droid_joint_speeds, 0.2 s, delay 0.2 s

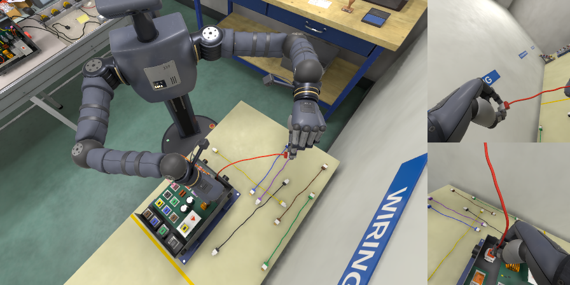R joints 87 15 -78 79 79 -66 39, 591 73 169, -21 19 -96, 86 51 -9, 0, tips 16 39 125, 18 51 126, 6 45 63, -10 42 56, -22 42 51. L joints 79 69 -54 102 86 -36 5, 623 280 372, 59 -33 -73, -64 36 -68, 5, tips 15 -32 124, 16 -58 125, 6 -45 63, -10 -43 56, -22 -42 51. Torso joints 648. Base. Camera 762 62 862, -44 6 -90, 30 95 -8

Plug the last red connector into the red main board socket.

[0.00, 0.00, 0.00, 0.00, 0.00, 0.00, 0.00, 1.00, 0.000, 0.000, 0.000, 0.000, 0.000, 0.000, 0.000, 0.000, 0.000, 0.000, 0.000, 0.000, 0.000, 0.000, 0.000, 0.00, 0.00, 0.00, 0.00, 0.00, 0.00, 0.00, 1.00, 0.000, 0.000, 0.000, 0.000, 0.000, 0.000, 0.000, 0.000, 0.000, 0.000, 0.000, 0.000, 0.000, 0.000, 0.000, 0.000, 0.000, 0.000, 0.00]
